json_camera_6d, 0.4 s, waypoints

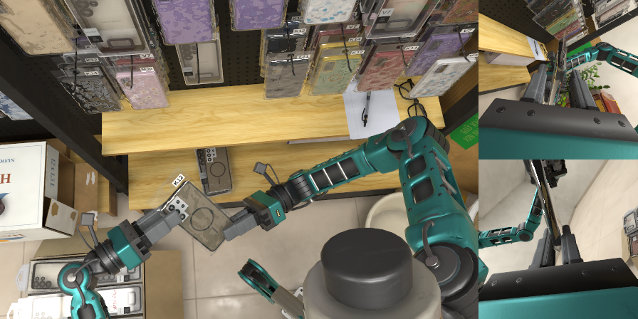R -26 156 940, -84 46 -29, -41 -19 89, 16. L -140 110 867, 79 -56 27, 46 24 -85, 38. Camera 1554, -1 -29 -96
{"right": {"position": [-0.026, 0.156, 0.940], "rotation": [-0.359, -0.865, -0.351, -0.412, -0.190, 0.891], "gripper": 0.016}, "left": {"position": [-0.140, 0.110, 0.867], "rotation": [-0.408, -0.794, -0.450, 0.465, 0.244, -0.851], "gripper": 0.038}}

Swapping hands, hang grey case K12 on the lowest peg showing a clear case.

{"right": {"position": [-0.026, 0.156, 0.940], "rotation": [-0.358, -0.865, -0.351, -0.412, -0.191, 0.891], "gripper": 0.006}, "left": {"position": [-0.140, 0.110, 0.866], "rotation": [-0.408, -0.794, -0.451, 0.466, 0.244, -0.851], "gripper": 0.007}}
